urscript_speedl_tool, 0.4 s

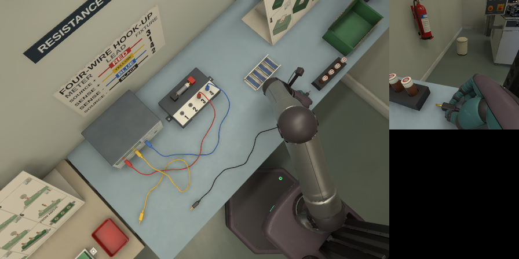R 475 1146 399, 45 77 44, 69 1 -72, 2, tips 16 34 125, 16 59 126, 7 44 66, -9 40 59, -21 40 54. Base. Camera 1160, 0 98 22, 100 0 0

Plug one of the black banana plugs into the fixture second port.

speedl(in_tool([0.011, -0.020, -0.080, 0.02, -0.05, -0.27]), a=5)
rq_move(255)
set_thumb([0.000, 0.000, 0.000])
set_index([0.000, 0.000, 0.000])
set_middle([0.000, 0.001, -0.002])
set_ring([-0.002, 0.003, -0.005])
set_little([-0.001, 0.002, -0.003])
set_base([0.000, 0.000, 0.000])
